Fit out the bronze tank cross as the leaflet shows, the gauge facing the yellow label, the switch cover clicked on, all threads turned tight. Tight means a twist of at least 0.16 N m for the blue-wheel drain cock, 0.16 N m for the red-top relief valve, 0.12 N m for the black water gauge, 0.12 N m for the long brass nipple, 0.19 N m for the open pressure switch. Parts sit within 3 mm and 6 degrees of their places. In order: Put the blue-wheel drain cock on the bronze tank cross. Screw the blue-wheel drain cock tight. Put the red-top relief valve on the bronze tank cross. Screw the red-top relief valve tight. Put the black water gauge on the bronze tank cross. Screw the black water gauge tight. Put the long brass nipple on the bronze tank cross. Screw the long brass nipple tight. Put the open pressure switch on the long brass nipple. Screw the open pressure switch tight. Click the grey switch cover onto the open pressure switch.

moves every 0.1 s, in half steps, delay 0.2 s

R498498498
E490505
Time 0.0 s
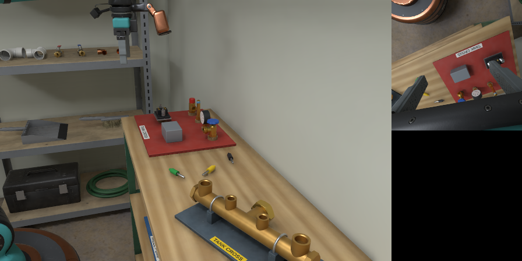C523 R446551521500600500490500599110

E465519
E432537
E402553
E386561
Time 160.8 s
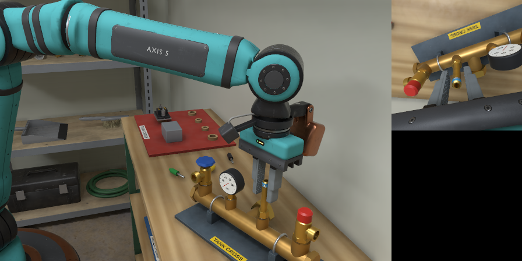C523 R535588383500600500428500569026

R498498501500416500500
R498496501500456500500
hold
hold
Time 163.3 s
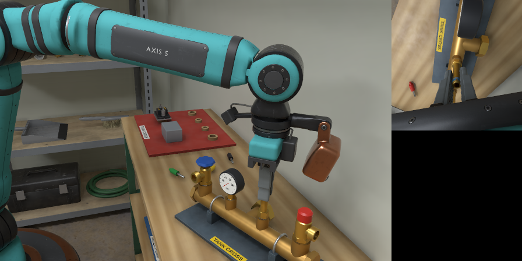C523 R535588383500600500550500587013

R498498503500634500500
R496498503500634500500
R497498501500632500500
R498498502500632500500
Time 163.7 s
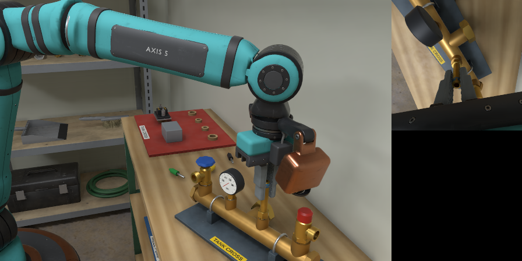C523 R535589383500600500596500529013

R498498502500634500500
R499498502500638500500
R497498504500640500500
R497498502500634500500
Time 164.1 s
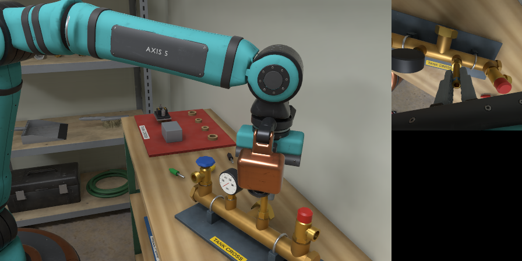C523 R535589383500600500590500457013

R497498503500622500500
R498498503500604500500
R497498501500584500500
R498498501500560500500
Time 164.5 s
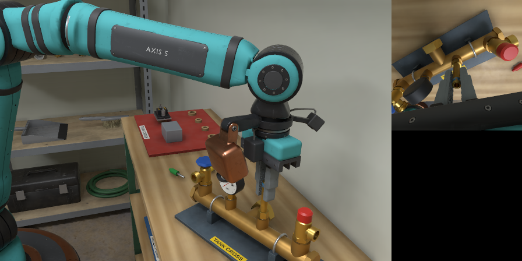C523 R535589383500600500530500405014

R498498502500538500500
R498498502500522500500
R498498502500516500500
R498498502500514500500
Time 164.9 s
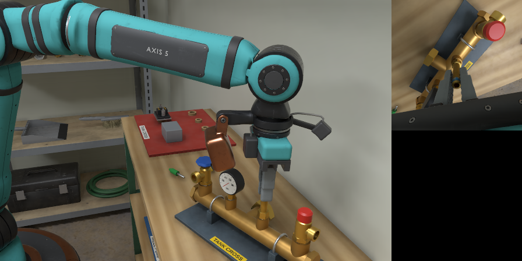C523 R535589383500600500499500400013

R498498502500512500500
R498496502500510500500
hold
hold
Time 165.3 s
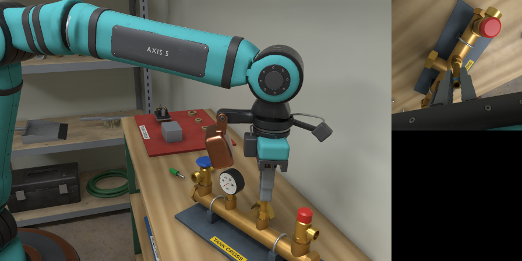C523 R535589383500600500491500400013

hold
R496496502500500500540
R496496502500500500540
R496498502500500500540
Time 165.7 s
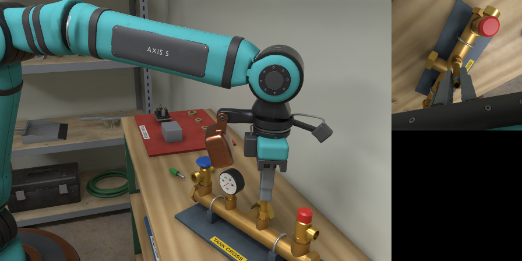C523 R535589383500600500489500401013

R498498502500502498526
hold
hold
R498496500500500500500
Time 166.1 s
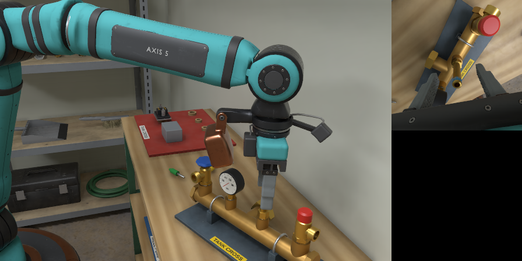C523 R535589383500600500489500401067

R498486500
R498472502
R495448511500494500500
R491428525500488498500
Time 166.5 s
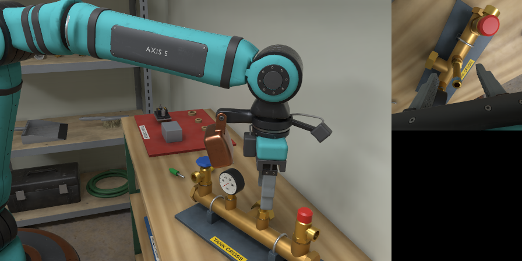C523 R535588383500600500488500401067

R478432559497468492500
R467450595492446483500
R459472622486426471500
R459484633483416462500
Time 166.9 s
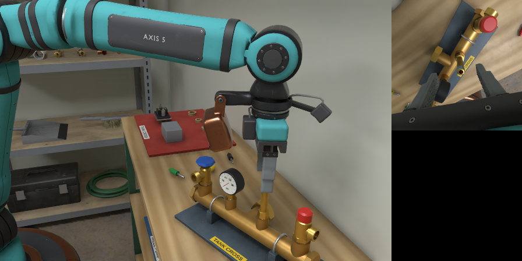C523 R534580386501600500495500400067

R463490628478412457500
R466492623475412452500
R466494620469412452500
R466492620466412453500
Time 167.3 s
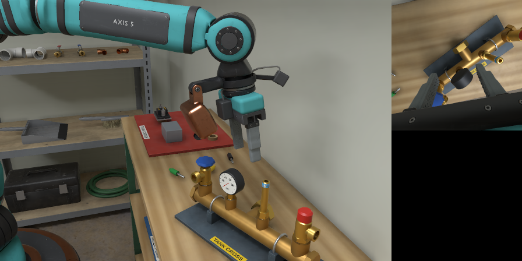C523 R528576406520598496536489407067

R464492619462412457500
R465492618458412460500
R465492617455412468500
R462494618453412474500
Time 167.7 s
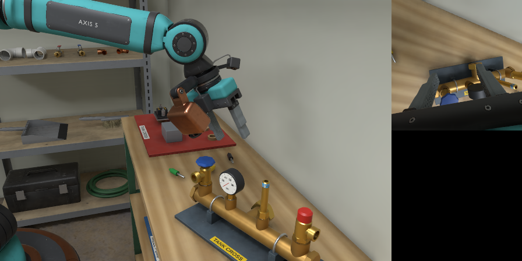C523 R523575425546588496569461439067

R459494616451412482500
R459496616450412488500
R457498615449410493500
R457498616448410494500
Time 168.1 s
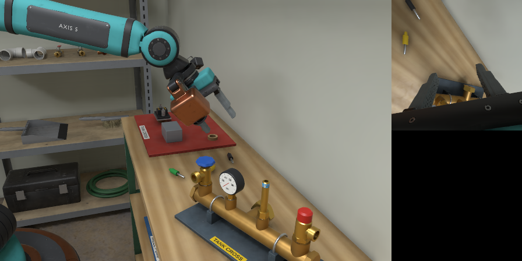C523 R517575446561579501579439496067

R458498616448410494500
R457498615447410492500
R457498613449410490500
R458498613449410488500
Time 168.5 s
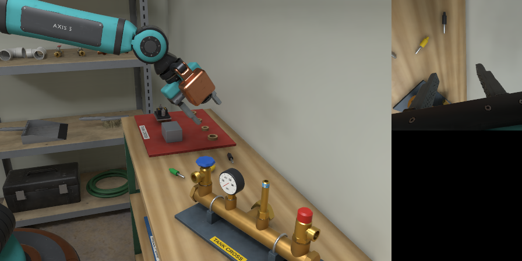C523 R511575462562578508568442545067

R459498613449410486500
R458498615449412487500
R457498614449412485500
R458498614451410484500
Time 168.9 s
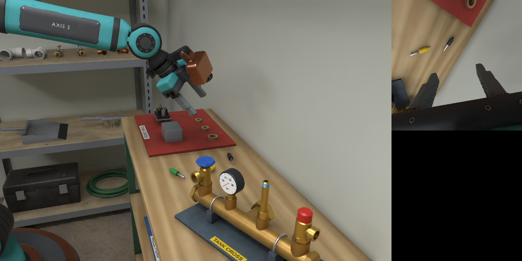C523 R504575480560578515532459585067

R456500614451410486500
R455500616450410490500
R454502616450410497500
R451502615450410506500
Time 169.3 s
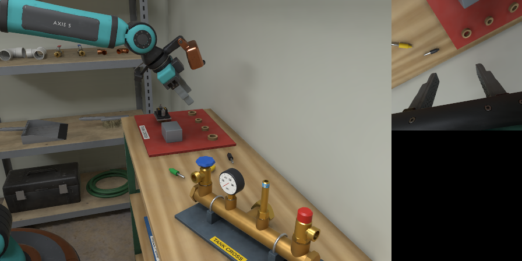C523 R498575498558579522483485597067

R450504613450410513500
R447502613449410519500
R446504613450410524500
R445504612450410529500
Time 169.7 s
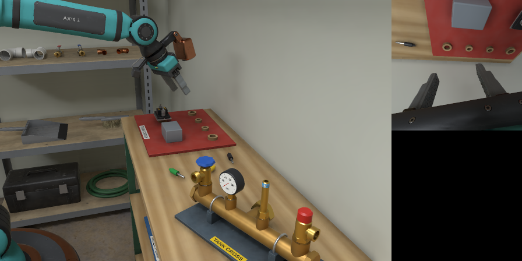C523 R490575517546586524438511578067

R444508616454410532500
R443512617456412533500
R441524622462414531500
R443540621467418528500
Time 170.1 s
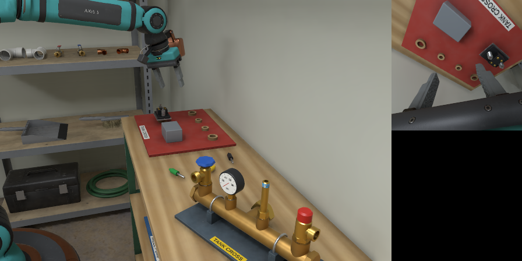C523 R481576535523596516408517534067

R450562607478430522500
R462578587486448516500
R475576555495468509500
R486566530499482504500
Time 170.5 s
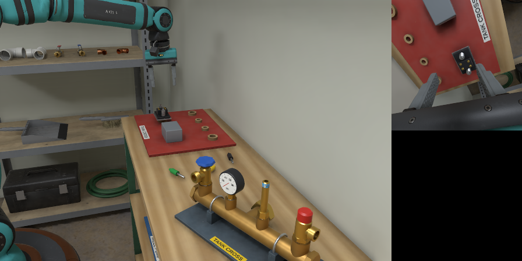C523 R472584556503600501401503483067

R493542513
R497524503
R498510501500500500500
hold
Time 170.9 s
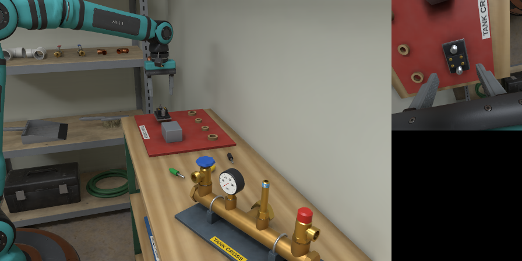C523 R470594562500600500404500472067

hold
R499496498
hold
hold
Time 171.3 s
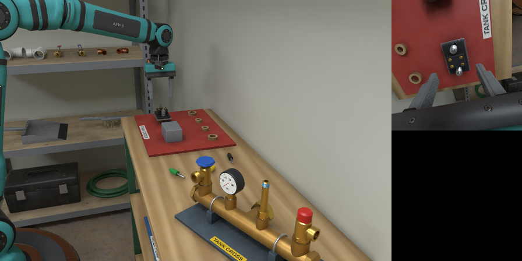C523 R470595562500600500404500472067

hold
hold
R499498496
R500496494
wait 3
R499516498
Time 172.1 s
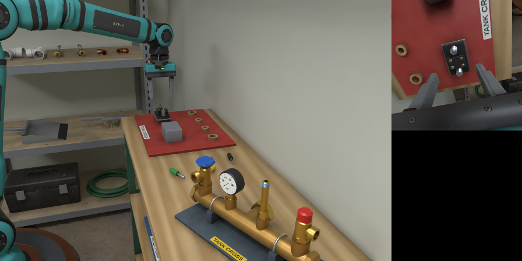C523 R470595561500600500404500472067

R499534498
R499554498500498500500
R499560498
R497558497
R499548498
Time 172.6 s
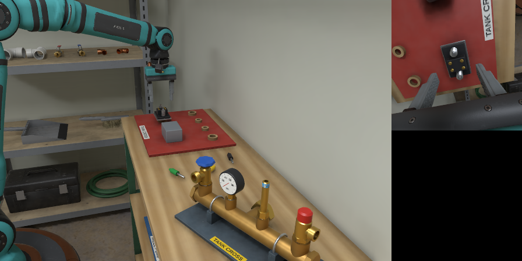C523 R470599561500600500404500472067

R497536497
R499524498
hold
hold
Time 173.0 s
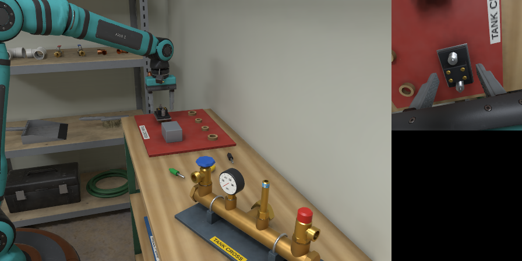C523 R470608561500600500404500472067

hold
hold
R498498499500500500462
hold
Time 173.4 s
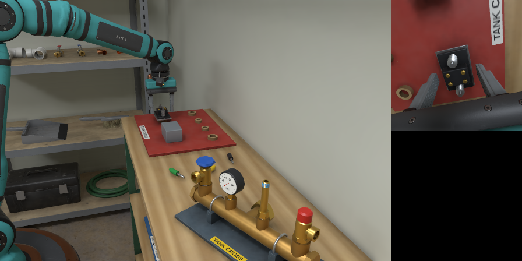C523 R470610561500600500404500472067

hold
hold
R499494498
R499484498
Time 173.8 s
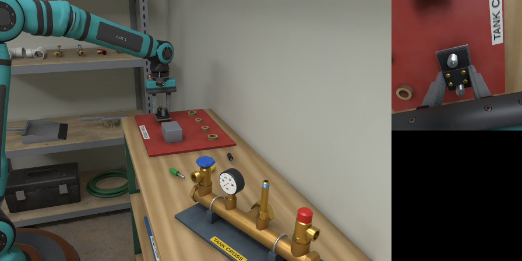C523 R470610561500600500404500472040

R499468498
R499438498
R500408494
R501374488
R504354478
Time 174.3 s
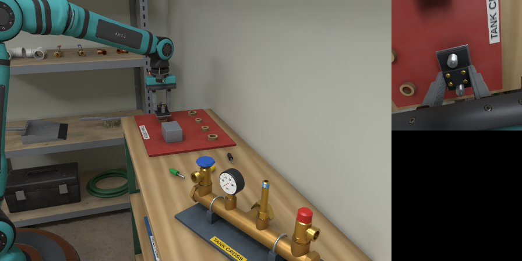C523 R470603561500600500404500472040

R511342464500498500500
R518346445
R528360421500496500500
R536378396500494500500
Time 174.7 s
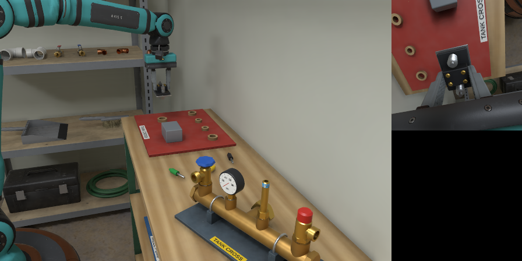C523 R471583558500600500404500471040

R543410375500494500500
R549436358500492500500
R553464347500492500500
R556482342498490499500
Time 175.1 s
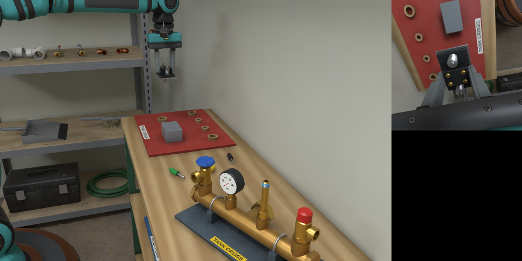C523 R477564542500600500405500468040

R555494339498490499500
R555498339498488499500
R556498339498488499500
R557498340498488499500
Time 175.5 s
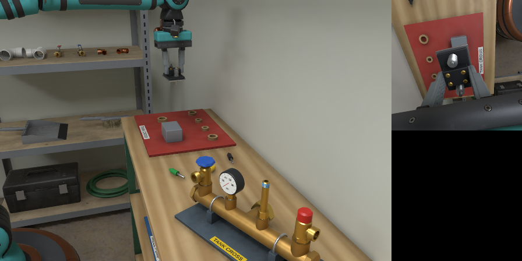C523 R486561517500600501407500463040

R556498339498488499500
R555498338498488499500
R556498338498488499500
R557498339498488499500
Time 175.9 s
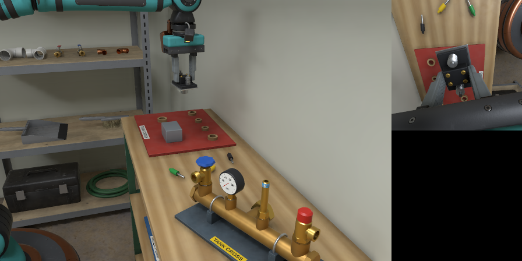C523 R495561492500600501410500457040

R557500340498486499500
R556500340498486499500
R556498339498486499500
R556498338498488499500
